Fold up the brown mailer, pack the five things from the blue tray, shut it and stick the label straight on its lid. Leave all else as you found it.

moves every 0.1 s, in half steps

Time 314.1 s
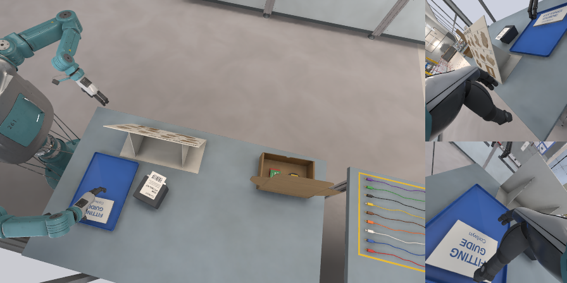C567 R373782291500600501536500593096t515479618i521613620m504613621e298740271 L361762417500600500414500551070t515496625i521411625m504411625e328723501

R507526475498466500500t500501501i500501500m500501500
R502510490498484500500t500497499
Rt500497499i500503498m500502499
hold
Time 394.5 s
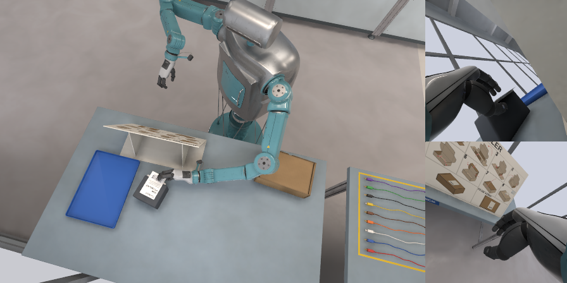C567 R448762444500600500437500422040t515519624i521575625m504575625e448718535 L448781321412547490547588505029t515475624i521432625m504431625e562744328

Lt500495500i500505500
Lt500495500i500505500m500505500
Lt500496500i500505500m500505500
Lt500496500i500505500m500505500
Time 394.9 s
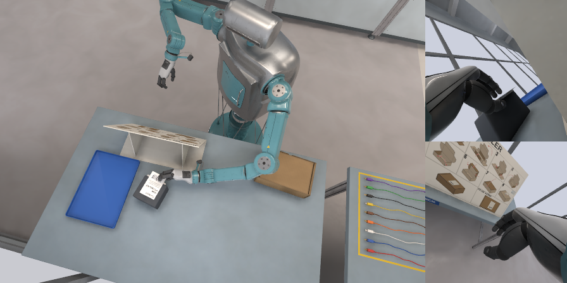C567 R448762444500600500437500422040t515519624i521575625m504575625e448718535 L448781321412547490547588505015t515468624i521439626m504438625e562745328

Lt500496500i500506500m500505500
Lt500496500i500506500m500505500
Lt500496500i500506500m500505500
Lt500495500i500506500m500505500
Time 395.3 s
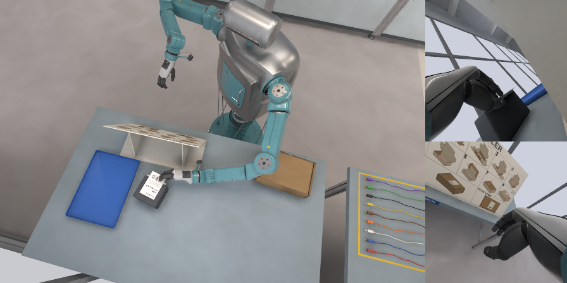C567 R448762444500600500437500422040t515519624i521575625m504575625e448718535 L448781321412547490547588505003t515464624i521446626m504445625e562745328

Lt500495500m500505500
Lt500495500i500501499m500502500
Lt500496499i500506498m500502499
Lt501489496i499510496m500504497
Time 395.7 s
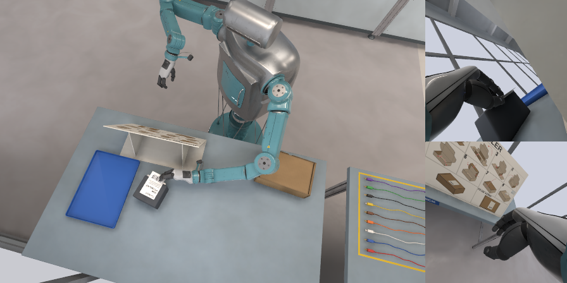C567 R448762444500600500437500422040t515519624i521575625m504575625e448718535 L448781321412547490547588505000t515461625i521448626m504445626e562744327

Lt502483493i498515494m500507496
Lt502482492i498515494m500508496
L500502498500500500500i499514494
L500504498
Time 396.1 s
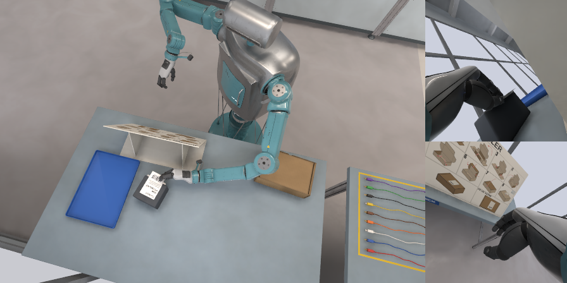C567 R448762444500600500437500422040t515519624i521575625m504575625e448718535 L447780321412547490546588505000t515460624i519450625m504446625e562744328

hold
hold
L513492507
L523480517e529484488
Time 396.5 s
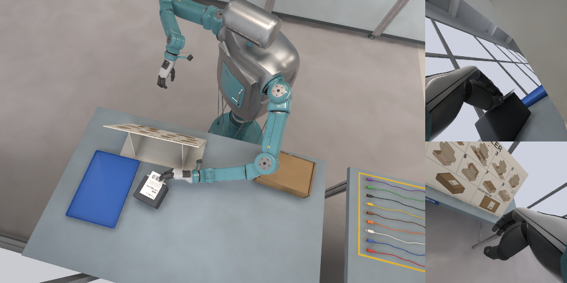C567 R448762444500600500437500422040t515519624i521575625m504575625e448718535 L448779322412547490547588505000t514459623i519449625m504447625e563744327

L534470525
L536460522
L541454521501500496500
L551446519
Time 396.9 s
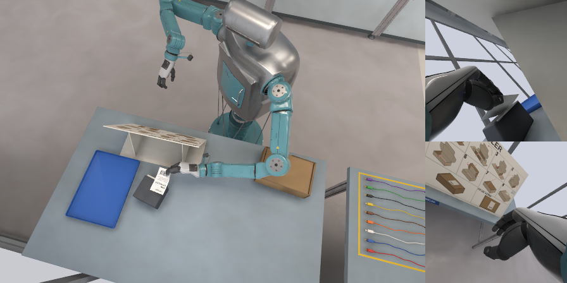C567 R448762444500600500437500422040t515519624i521575625m504575625e448718535 L457771326413549489548587506000t515459623i519449625m504448625e573739324

L563440513500502498500
L568438508
L575434501
L580434496499500504500
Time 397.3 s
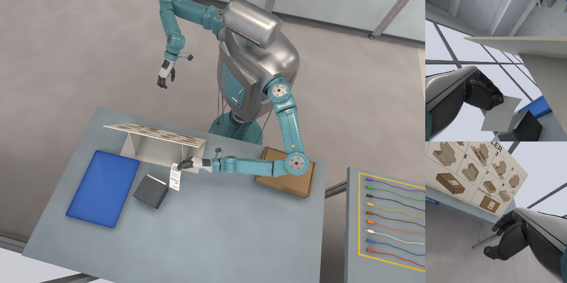C567 R448762444500600500437500422040t515519624i521575625m504575625e448718535 L472757328413549490549587506000t515459623i519449625m504448625e589730323

L577438493
L564450495
L537470497500502502500
hold
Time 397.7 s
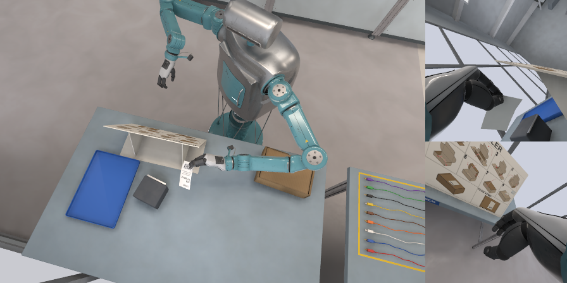C567 R448762444500600500437500422040t515519624i521575625m504575625e448718535 L484748327412547490547588505000t515459623i519449625m504448625e603723325

hold
Lt502484494m501505497
B499501501
B494504508
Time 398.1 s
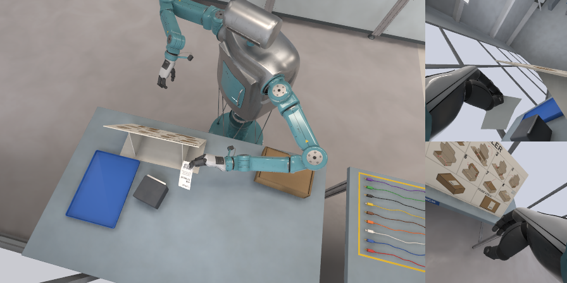C567 R449762443500600500437500422040t515519624i521575625m504575625e448718535 L484748327412547490547588505000t514459623i519449625m504448624e604723325

B486509520
B475516534
B465522547
B458527558
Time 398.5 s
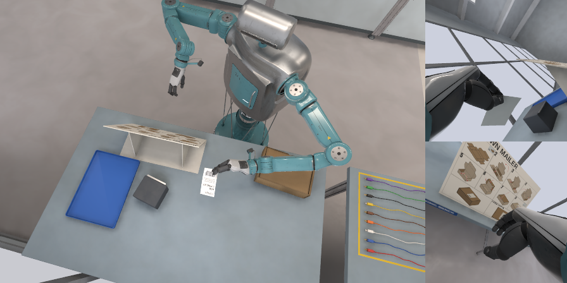C567 R465762430500600500447500415040t515519624i521575625m504575625e453718523 L514748318414547479546588511000t514459624i519449625m504448624e628723330

B453530565
B449531570
B447531571
L502498502 B448531570
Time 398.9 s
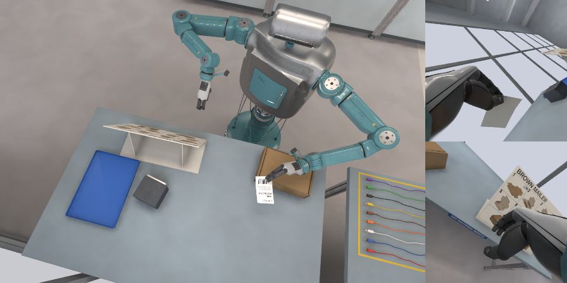C567 R500762411500600500466500406040t515519624i521575625m504575625e467718500 L572748313421547461542588520000t514459624i519449625m504448624e679723348

B452529565
B458526558
B466521548
B475516535
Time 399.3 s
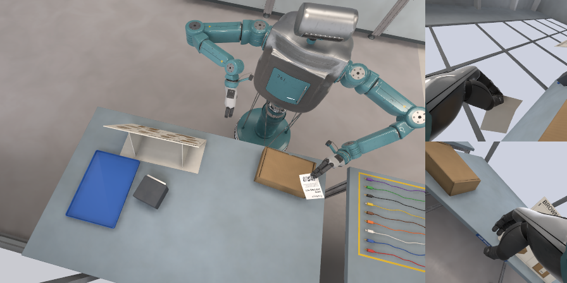C567 R529762403500600500482500402040t515519624i521575625m504575625e483718483 L617748317428547449538588527000t514459624i519449625m504448624e719723372

B485510521
B495504508
hold
hold
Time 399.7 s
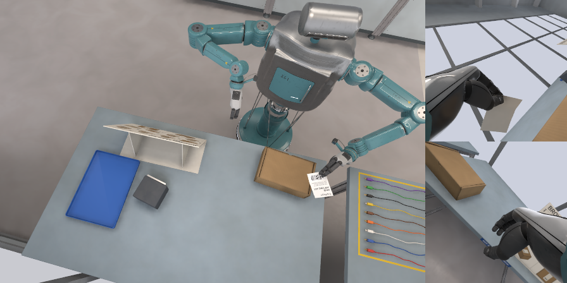C567 R533762401500600500485500401040t515519624i521575625m504575625e487718480 L622748318429547447538588528000t514459624i519449625m504448624e727723378

hold
hold
hold
hold
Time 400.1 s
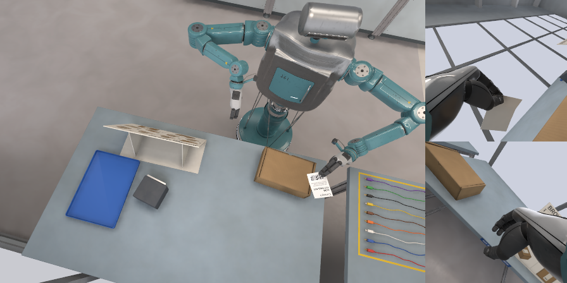C567 R533762401500600500485500401040t515519624i521575625m504575625e487718480 L622748318429547447538588528000t514459624i519449625m504448624e726723378

R516494460500484500500 L488504508508504510500
R533486419500468500500 L475506513514506519500
R543482388500458500500 L466510516519508526500
R545482379500452500500 L461510519523510529500
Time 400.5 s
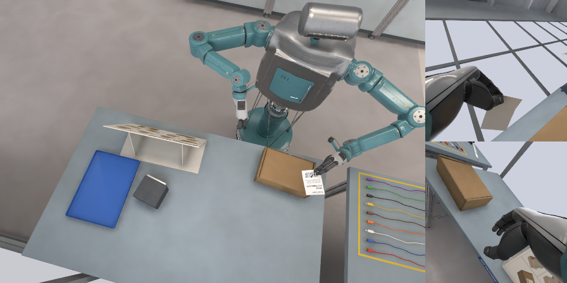C567 R540759384500600501508501400040t515519624i521575625m504575625e489718466 L617750321421541455526590536000t514459624i519449625m504448624e724725375

R548480377500450500500 L461512523525512530500
R550482377498452500500e547490391 L461512523523510529500
R553492382498462500500 L463512521523510529500
R553506388498472500500 L461512523523510529500
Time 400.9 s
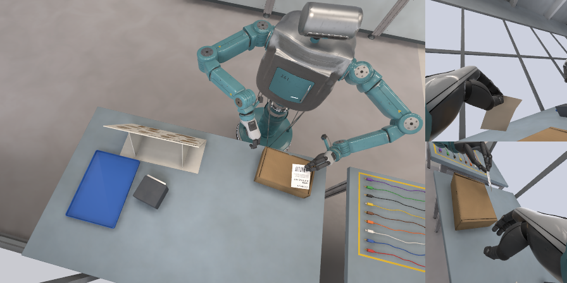C567 R551757359500600501539501408040t515519624i521575625m504575625e499717442 L608751327410529468510586550000t514459624i519449625m504448624e718732370

R554524397498484500500 L461512523523510529500
R553534403 L461510521523510529500
R553538411 L463510519521510527500
R547534422498500502500 L470510518518508524500
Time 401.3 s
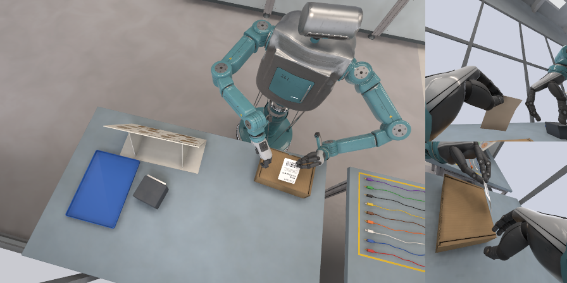C567 R562763339501600501544501410040t515519624i521575625m504575625e515720424 L600753331403514478497578563000t514459624i519449625m504448624e710739367

R528522453 L482506511511504515500
hold
R498502500
L500500502
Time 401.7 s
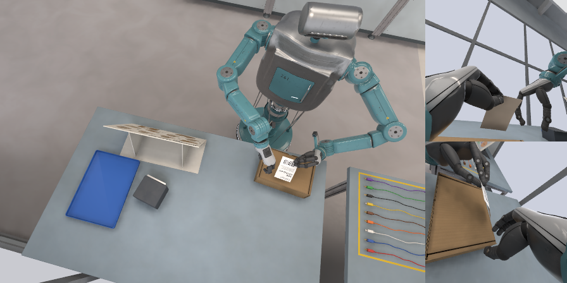C567 R565765335500600500544500410040t515519624i521575625m504575625e521721420 L598754332403510480495576565000t514459624i519449625m504448624e708742366

L500502500
L502512502500500502500
L501522506e491508496
Re498494500 L498528508500500502500
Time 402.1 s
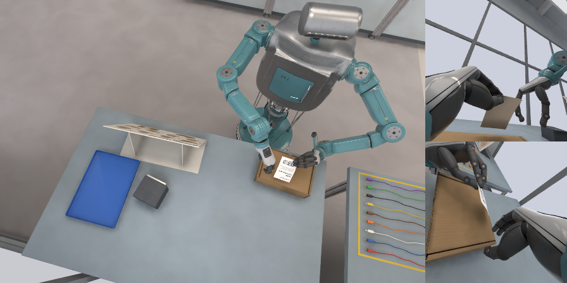C567 R565765335500600500543500410040t515519624i521575625m504575625e521722420 L598757333403509480494576565000t514459624i519449625m504448624e707743366

L498528508500500502500
L502526513500500500500
L503522515501502496500
L503520517500504492500t501484494i501514494m500504498
